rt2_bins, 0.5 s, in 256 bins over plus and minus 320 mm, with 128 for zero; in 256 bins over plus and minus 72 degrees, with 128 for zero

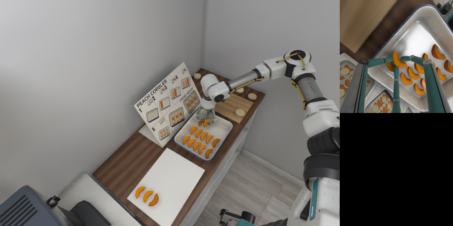R 518 -381 36, 0 0 -100, -10 100 0, 25, tips 0 -18 199, 18 10 199, -16 9 199. Base. Camera 301 315 989, 36 -53 -77, -87 -48 -7

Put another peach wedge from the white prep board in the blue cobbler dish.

0 128 128 124 128 128 129 240 128 128 128 128 128 128 128 128 128 128 128 128
